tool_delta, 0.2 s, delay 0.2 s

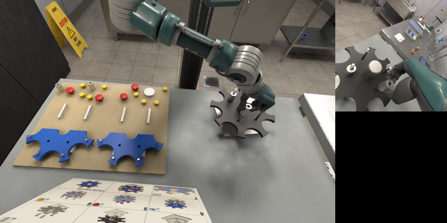R 297 446 352, 1 100 -1, 99 -1 11, 15, tips 15 31 124, 24 62 125, 7 60 126, -10 43 56, -22 42 51. Base. Camera 611, 3 81 59, 100 -4 0

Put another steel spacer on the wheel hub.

R500499513500500500486t500518494i498491497m499491496r500500500l501499501 B500500500
